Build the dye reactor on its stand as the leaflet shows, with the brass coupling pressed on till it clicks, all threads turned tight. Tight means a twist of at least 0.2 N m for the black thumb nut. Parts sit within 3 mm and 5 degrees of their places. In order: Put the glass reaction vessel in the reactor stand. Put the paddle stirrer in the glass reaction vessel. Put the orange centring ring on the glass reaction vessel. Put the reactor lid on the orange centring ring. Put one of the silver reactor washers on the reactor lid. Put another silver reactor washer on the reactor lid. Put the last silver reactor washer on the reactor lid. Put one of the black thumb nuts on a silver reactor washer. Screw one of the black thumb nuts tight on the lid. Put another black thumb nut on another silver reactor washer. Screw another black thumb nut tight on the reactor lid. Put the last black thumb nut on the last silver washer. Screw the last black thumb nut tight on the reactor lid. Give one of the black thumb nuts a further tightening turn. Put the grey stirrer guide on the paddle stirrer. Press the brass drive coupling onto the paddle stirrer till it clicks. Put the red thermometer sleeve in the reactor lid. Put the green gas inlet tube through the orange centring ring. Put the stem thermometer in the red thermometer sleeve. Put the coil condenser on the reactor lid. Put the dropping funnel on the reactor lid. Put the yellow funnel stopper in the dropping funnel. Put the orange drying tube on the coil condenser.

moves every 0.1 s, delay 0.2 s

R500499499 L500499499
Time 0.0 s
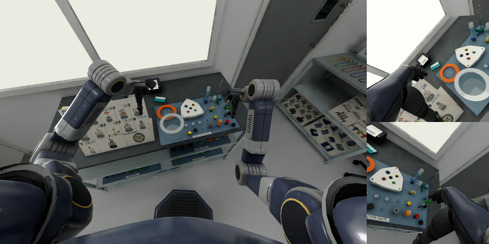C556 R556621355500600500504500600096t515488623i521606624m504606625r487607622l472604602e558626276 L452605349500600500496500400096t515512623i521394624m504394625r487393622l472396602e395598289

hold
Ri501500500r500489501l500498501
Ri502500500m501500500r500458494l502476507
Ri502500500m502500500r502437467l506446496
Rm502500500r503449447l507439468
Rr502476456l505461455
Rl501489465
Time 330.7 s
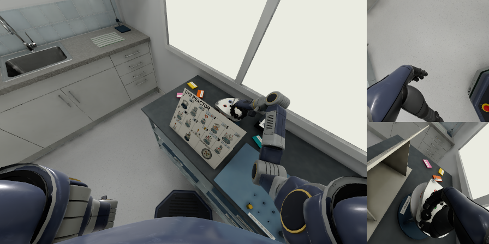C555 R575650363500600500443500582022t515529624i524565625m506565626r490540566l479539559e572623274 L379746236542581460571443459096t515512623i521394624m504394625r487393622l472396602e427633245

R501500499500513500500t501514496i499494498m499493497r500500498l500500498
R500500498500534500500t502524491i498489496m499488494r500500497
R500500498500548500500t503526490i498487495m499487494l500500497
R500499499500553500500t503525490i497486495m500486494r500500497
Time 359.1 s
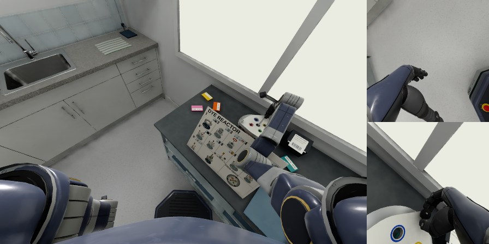C555 R621649363500600499549501587024t517528624i524567625m506567625r490541556l478541552e563620284 L379746237542581460571443459096t515512623i521394624m504394625r487393622l472396602e427633245

R501499500501447501500
R500499499501449501500t499499500r500500502l501500501
R500498499501456501500r500499504l501499504
R500498499501462501500t499498500r500501505l501499503
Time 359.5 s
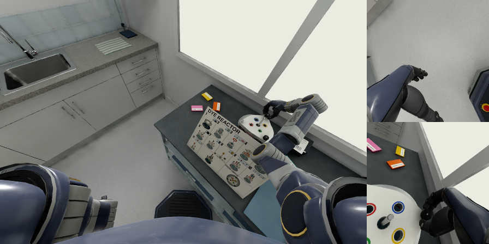C555 R621649363501600499473501596024t516528624i524567625m506567625r490541557l478541552e577611288 L379746236542581460571443459096t515512623i521394624m504394625r487393622l472396602e426633245

R500498499500469501500m500501500r500499505
R500498499500483500500i500501500r500499504l500500502
Rr500498503
Rr500500502
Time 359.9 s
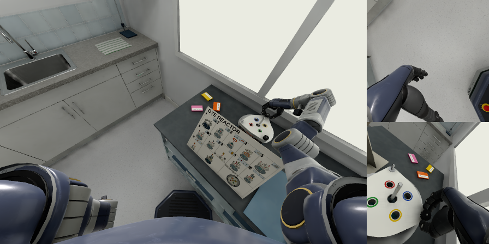C556 R621649364500600500434500575026t516526624i524567625m506568625r490540563l479540555e588598292 L378746236542581460571443459096t515512623i521394624m504394625r487393622l472396602e426633245

R499499498r500500502l500500502
hold
hold
Rt499504501i500496501m500495500r500500501l501499502
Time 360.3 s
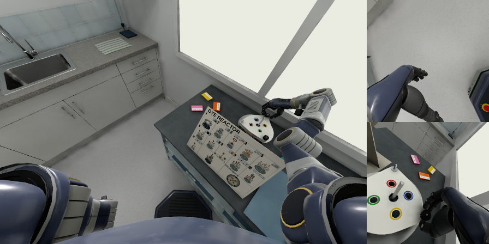C555 R621649363500600500434500575027t516526624i524568625m506568625r490540565l478540558e588598292 L379746236542581460571443459096t515512623i521394624m504394625r487393622l472396602e426633245

R500499499500501500500
Rt500504500i500495500m500495500
R500500499500504500500t500505499i500498499m500498499
R500500499500517500500t501512496i499495498m500495497r500500497l500500498
R499499499500531500500t502517494i499493497m500492496
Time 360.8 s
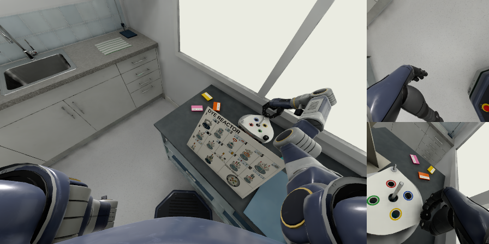C556 R622649363500600500436500577021t515529625i524564626m506565626r490540566l479539560e588599292 L379746236542581460571443459096t515512623i521394624m504394625r487393622l472396602e427633245

R499499499501540500500t502519493i498491497m500491496r500500497l501500497
R499499499501546500500t503522492i498490497m500489496r500500497l501501497
R499499499500551500500t503524491i498489496m500488495r500500497
R499499499500552500500t504524491i498488496r500500497l500500498
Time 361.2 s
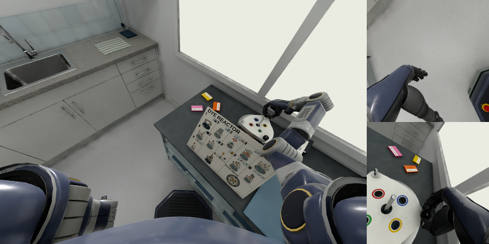C555 R621649363500600500479500598017t514531624i524563625m506564625r490540563l479539557e574615286 L378746236542581460571443459096t515512623i521394624m504394625r487393622l472396602e426633245

R499499499500552500500r500500497l500500498
R499499499500553500500m499487494l500500498
R500499499499553500500r500501497l500501498
R500499499499552500500
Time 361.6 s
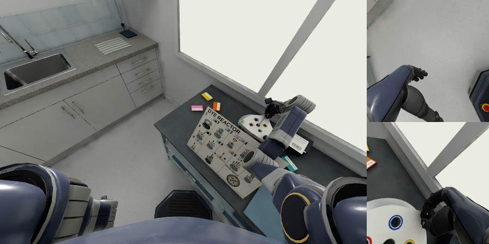C556 R621649363499600500554500584017t514532624i524563625m507564625r490540560l479540554e562621283 L379746236542581460571443459096t515512623i521394624m504394625r487393622l472396602e427633245

R500499499499553499500
R500499499499553499500m500488495r499501499l500501499
R500499499500550500500
R500498499500544500500
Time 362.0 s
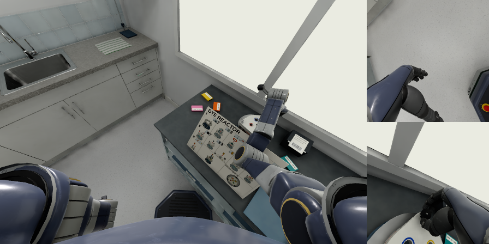C556 R621649364500600500598500520017t515532624i524564625m506564624r490541557l479541552e558614292 L379746236542581460571443459096t515512623i521394624m504394625r487393622l472396602e427633245

R500499499500539500500r500501499l500501499
R500499498500530500500t502522492i498489497m499489496
R500498498500515500500t503523491i498488496r500502499
Rt502522492
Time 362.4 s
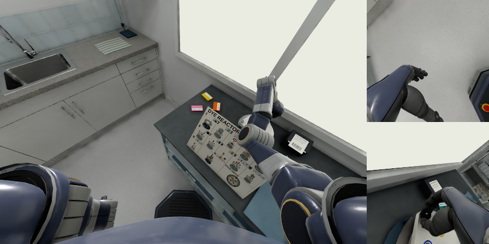C556 R621649364500600500591500458017t515531624i524564625m506564625r490542556l478542551e563599304 L379746236542581460571443459096t515512623i521394624m504394625r487393622l472396602e427633245

Rt503523491m500489495
Rt503524491m500488495
R500499498500499500500t501514496i499493498m500493498
R500499498500498500500t500501500i500499500m500499500
R500499498500491500500t500499500i500501500m500501500
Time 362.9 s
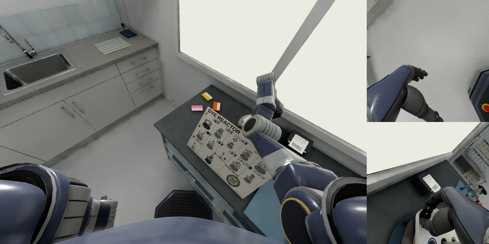C556 R621649364500600500587500451017t516531624i524564625m506563625r490543556l478542551e563597305 L379746236542581460571443459096t515512623i521394624m504394625r487393622l472396602e426633245

R500499498500477501500t500498500i500503500m500503500
R500499498500466501500t499498500i500503500
R500499498501459500500
R500500499501453500500e497534466
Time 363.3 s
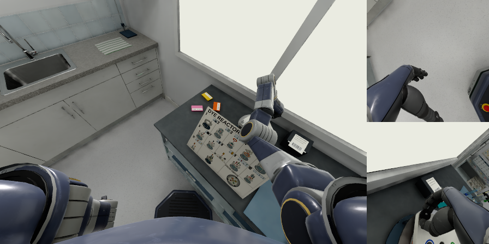C556 R621649363500600500596500473023t516528624i524566625m506566625r490543556l478542551e559607298 L379746236542581460571443459096t515512623i521394624m504394625r487393622l472396602e427633245

R500500499500448500500t500499500m500501500r500499502l500499501
R500500499500447500500t500499500r500497504l501498505
R500500499501448500500
R501499499501448500500r500498503
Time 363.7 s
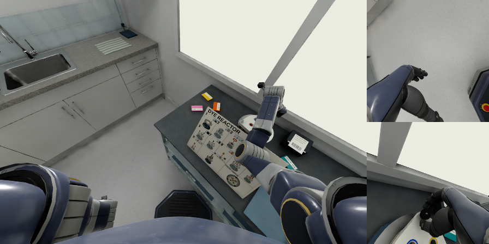C555 R621649364499600499590501544025t515527624i524568625m506567625r490542557l478542551e560620286 L379746236542581460571443459096t515512623i521394624m504394625r487393622l472396602e426633245

R501499499501447500500r500500502
R501500499500447500500
R501500499500447501500r500500502l500500501
R501499499501447501500t500499500r500500502l500500502
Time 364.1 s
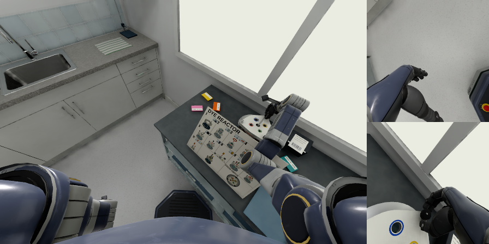C555 R621649364501600500532500595026t515527624i524568625m506568625r490540561l479540556e568619283 L379746237542581460571443459096t515512623i521394624m504394625r487393622l472396602e426633245

R501498499501452501500r500500502
R500498499500459501500r500500502
R500499499500464501500r500500502l500500501
R500499498500474501500r500500502
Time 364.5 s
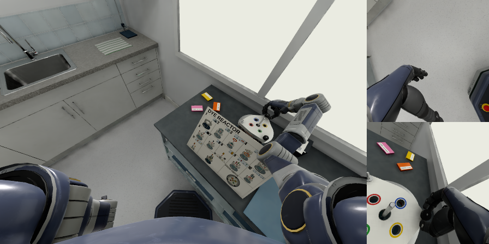C555 R621649364501600500459500591027t515526624i524568625m506568625r490540563l478540558e583607289 L379746236542581460571443459096t515512623i521394624m504394625r487393622l472396602e426633245

Rr500500502
R499499498500498500500l500499501
R499499499
hold
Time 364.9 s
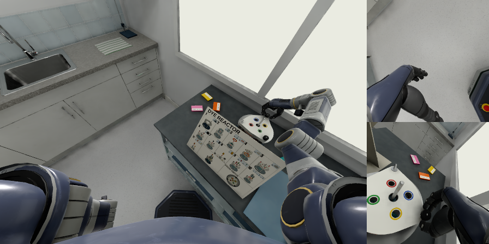C556 R621649363500600500434500575027t515526624i524568625m506568625r490540566l478540559e589598291 L378746236542581460571443459096t515512623i521394624m504394625r487393622l472396602e426633245

Rt500501500i500499500m500499500l501500501
Rt500505500i500495500m500495500
R500499499500501500500
Rt500502500i500498500m500499500
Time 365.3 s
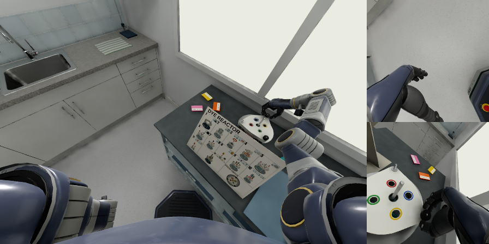C556 R621649364500600500434500575022t515528624i524565625m506565626r490540566l479539560e589598292 L379746236542581460571443459096t515512623i521394624m504394625r487393622l472396602e426633245

R499499498500502500500t501510497i499496498m500496497r500500499l500500499
R499500498500511500500t502521493i498491497m500491496r500500497l500500497
R499499499500526500500t503527489i498488495m499487494
R499499499501537500500t503525490i498488496r500500497l501500497
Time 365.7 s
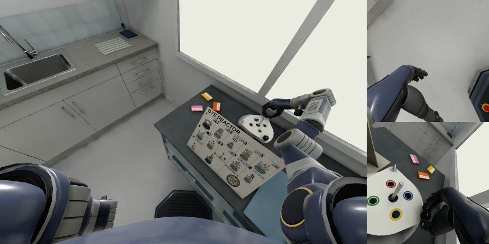C556 R621649363500600499440500580019t515530624i524563625m506565625r490540565l479539559e587601290 L378746236542581460571443459096t515512623i521394624m504394625r487393622l472396602e426633245

R499499499501544500500t503525491i498487496m499486495r500500497l501501498
R499499500500549500500l501501498
R500499500499552500500r500500497l500500498
R500499499500552500500t504525490l500500498e467516494
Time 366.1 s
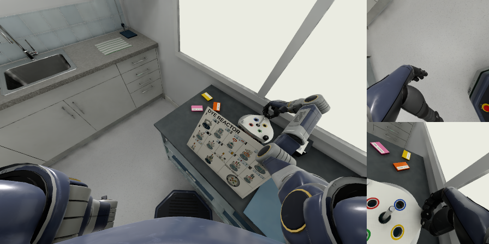C555 R621649364499600500510500600017t514531624i524563625m505564625r490540561l479540555e574617284 L379746236542581460571443459096t515512623i521394624m504394625r487393622l472396602e426633245

R500499499500552499500r500501497l500500498
R500499499499553500500t504524491i497488496m501487494l500501498
R500499499500553500500
R500499499500553500500t503523492r500501498l500501498
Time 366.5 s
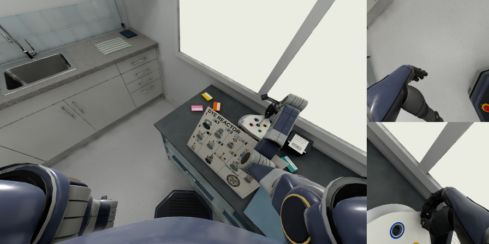C556 R621649363499600500571500570017t515532624i524563625m505564625r490541558l479540553e561621283 L379746236542581460571443459096t515512623i521394624m504394625r487393622l472396602e427633245

R500500498499553500500
R500500498499552500500t503522492i498488496m499488495
R500499498499546500500i498489496r499501499
R500499498499540500500t502521492
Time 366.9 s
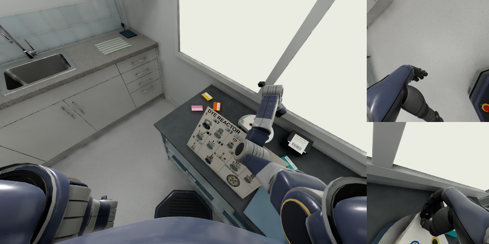C556 R621649364500600501600500499017t515531624i524563625m507564625r490541556l478541551e559612294 L379746236542581460571443459096t515512623i521394624m504394625r487393622l472396602e426633245

R500499498500535500500t502522492r499502499
R500499497500521500500t502524491i498487496m500488495
R500499497500508500500m500487495
Rt502525490
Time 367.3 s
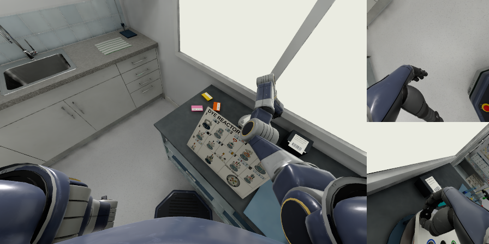C556 R621649364501600500588500453017t515531624i524563625m506564625r490543556l478542551e563598304 L379746236542581460571443459096t515512623i521394624m504394625r487393622l472396602e426633245

hold
R500499498500499501500t502519494i498491497m499490496
R500499498500498501500t500506498i499497499m500497499
R500499498500495500500t500499500i500501500m500501500
